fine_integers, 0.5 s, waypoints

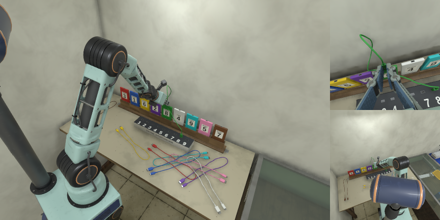R 613 163 193, 69 16 -70, 22 -98 0, 11. Base. Camera -59 -457 865, 57 53 -62, 70 -72 3
61260,16303,19259,-28037,-3118,-11677,1076,0,0,0

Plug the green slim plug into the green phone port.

61231,16206,17692,-28037,-3118,-11677,0,3,1,0
